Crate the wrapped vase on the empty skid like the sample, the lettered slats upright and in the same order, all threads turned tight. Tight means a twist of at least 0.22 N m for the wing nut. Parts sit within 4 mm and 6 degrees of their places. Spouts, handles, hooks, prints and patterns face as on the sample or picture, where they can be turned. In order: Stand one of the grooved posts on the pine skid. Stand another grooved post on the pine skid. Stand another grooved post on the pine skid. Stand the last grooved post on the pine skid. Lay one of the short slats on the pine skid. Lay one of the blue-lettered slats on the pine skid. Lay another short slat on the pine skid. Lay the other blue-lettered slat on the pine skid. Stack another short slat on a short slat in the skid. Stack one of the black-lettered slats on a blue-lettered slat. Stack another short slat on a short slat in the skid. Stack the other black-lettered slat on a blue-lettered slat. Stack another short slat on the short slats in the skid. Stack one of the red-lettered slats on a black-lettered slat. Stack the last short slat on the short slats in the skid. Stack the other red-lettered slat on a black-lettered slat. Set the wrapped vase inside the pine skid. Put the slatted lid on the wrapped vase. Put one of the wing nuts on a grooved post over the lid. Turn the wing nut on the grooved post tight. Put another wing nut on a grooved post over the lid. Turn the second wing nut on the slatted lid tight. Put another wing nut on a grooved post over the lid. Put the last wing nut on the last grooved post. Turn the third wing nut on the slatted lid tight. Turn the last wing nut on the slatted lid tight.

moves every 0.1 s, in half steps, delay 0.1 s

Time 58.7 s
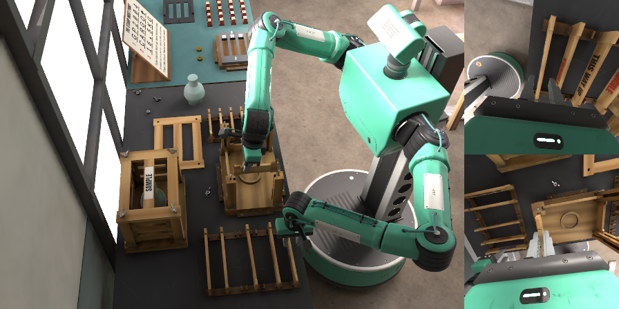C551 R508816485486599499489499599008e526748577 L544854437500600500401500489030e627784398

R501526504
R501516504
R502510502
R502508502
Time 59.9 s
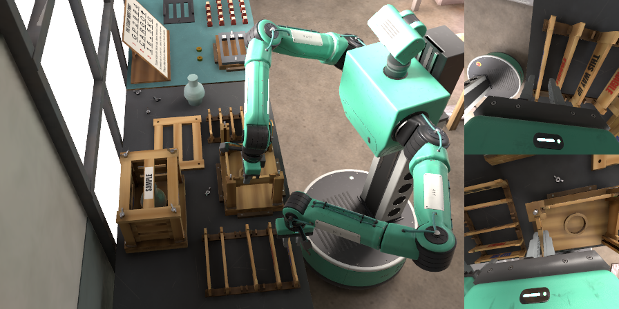C551 R508835485486599499489499599008e523755575 L544854437500600500401500489030e627784398

R502580502 L502500502
R502574502 L502512502
R501566504 L501526504
R502548502 L501538504
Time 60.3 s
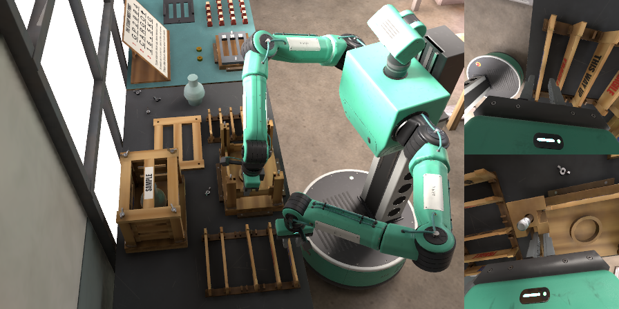C551 R508851485486599499489500599008e520764573 L544858437501600500401501489030e627785398

R502532502 L500540502
R502520502 L502534502
R502516502 L502522502
R502508502
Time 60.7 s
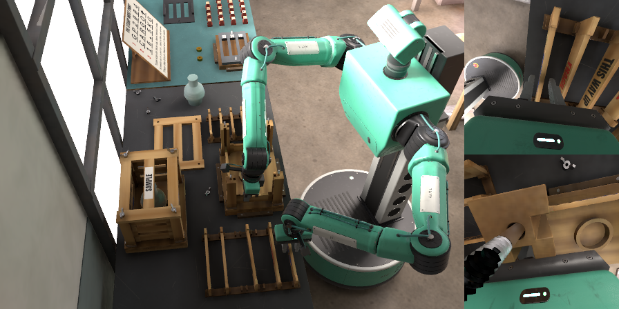C551 R508857485486599499489500599008e519767571 L544865437501600500401501489030e626788398

L500500502
R502504502500500502516 L500498502500500500470
Le493494503
hold
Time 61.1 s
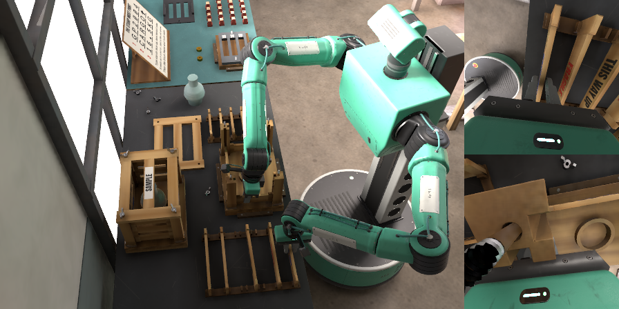C551 R508858485486599499489500599024e519767571 L544866437501600500401501489009e625789398

hold
hold
hold
L502498502
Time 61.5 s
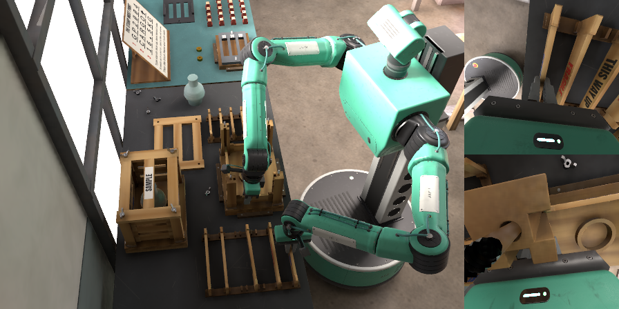C551 R508858485486599499489500599024e520767571 L544866437501600500401501489008e625788398

hold
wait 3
R501476504 L502478502
R501454506500498500500 L501456504
R501434523498486500500e500466531 L506440520
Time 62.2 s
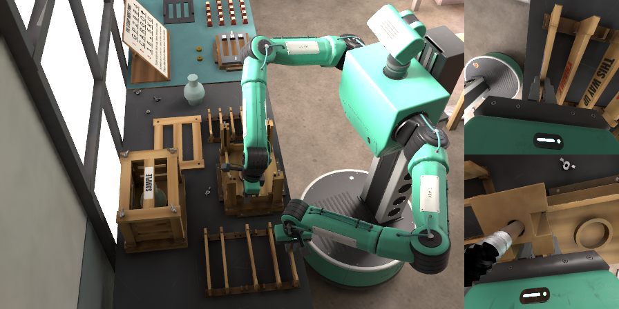C551 R508853485486599499489500599024e520764573 L544861437501600500401501489008e626786398

R501428545500472498500e495460554 L508436538
R500442571500464500500 L514436562
R500466590500460500504 L518440581
R500486600500456498500 L518442592e466464517
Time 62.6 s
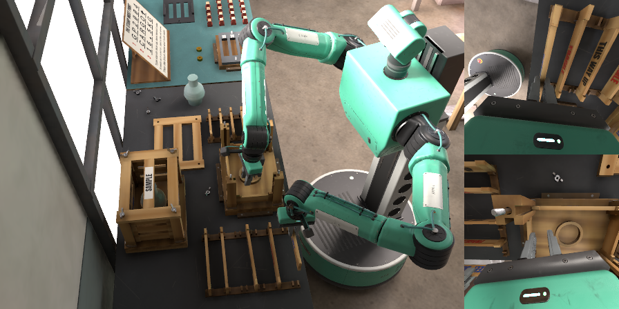C551 R508842496486599495468500595024e519757584 L546850447500600500401500489008e625782399

R499498602500454498500 L518444592
R499502604500450500500 L515444593500502500500
R499504602500448500500 L512446592
R499506602500448500500e498516610 L503444593
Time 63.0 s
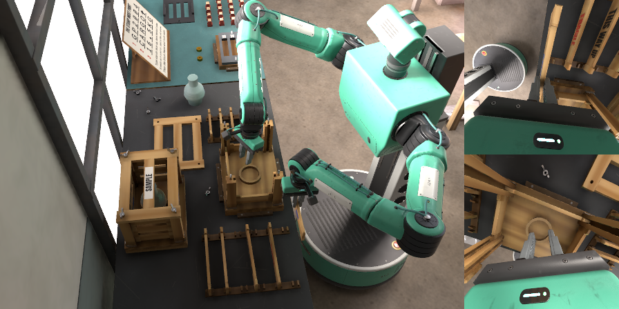C551 R508842521489599490432500573028e514758615 L550836470500600500401500490008e615773404

R501506602500448498500 L495444593
R501504602502448498500 L487444591e435454550
R501504602502446500500 L480442588e435452556
R501504602500448500500 L472444586e435458560
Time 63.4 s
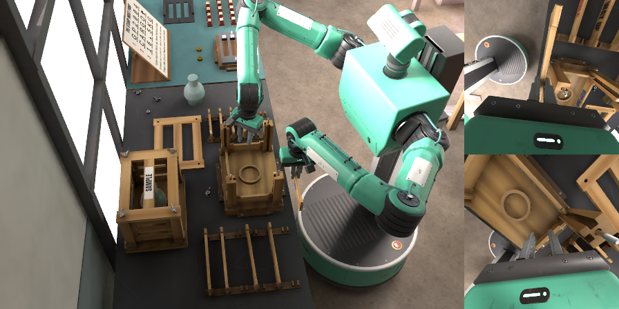C551 R507843541494599488411500545028e516761634 L547825487500600500401500490008e605765412

R501504602500452500500 L466444585e436464564
R500508600500454500500 L460446584e439466569
R500512598500456500500 L459450581e443470570
R503522586500464500500 L460464577e445476570
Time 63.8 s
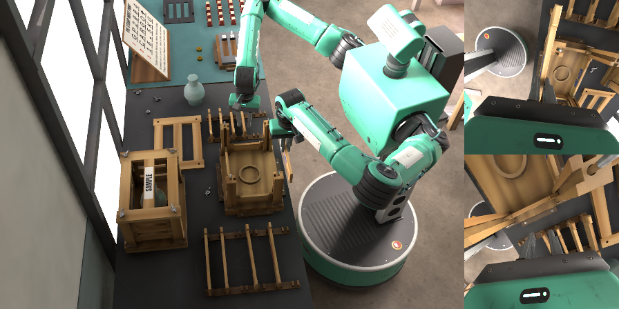C551 R507845563498599485400500510028e523768658 L539813506500600500401500490008e591756426

R502530570502472500500 L465478570
R501532543502480498500 L477500544
R502528519502488498500 L490516520
R504516503502494500500 L497514504
